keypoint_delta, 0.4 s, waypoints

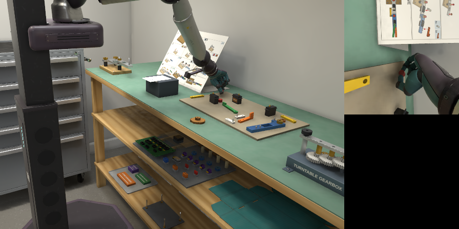R 262 435 1443, 54 83 -12, 23 0 97, 4, tips 18 33 106, 18 60 108, 7 44 63, -10 42 57, -22 41 51. Base. Camera 1301, 1 36 93, 100 -4 0

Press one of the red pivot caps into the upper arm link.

R530486500431531506436531495t500504498i501494497m500500500r500500500l501499500 B500500500
